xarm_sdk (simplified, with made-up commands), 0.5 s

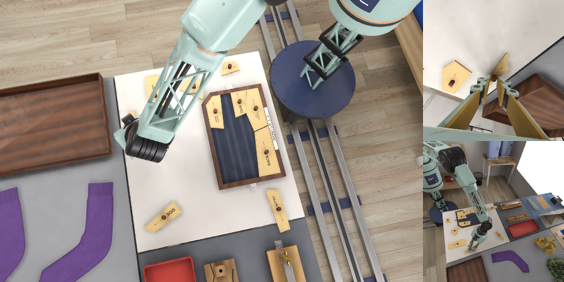R 985 -179 36, -1 -53 -85, 100 -1 0, 21. Base. Camera 1005 242 1033, -19 -20 -96, -77 64 2
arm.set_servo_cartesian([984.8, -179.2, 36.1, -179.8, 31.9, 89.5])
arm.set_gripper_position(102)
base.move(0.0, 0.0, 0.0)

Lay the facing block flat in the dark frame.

arm.set_servo_cartesian([984.8, -179.2, 54.0, -179.8, 31.9, 89.5])
arm.set_gripper_position(0)
base.move(0.1, 0.0, 0.0)
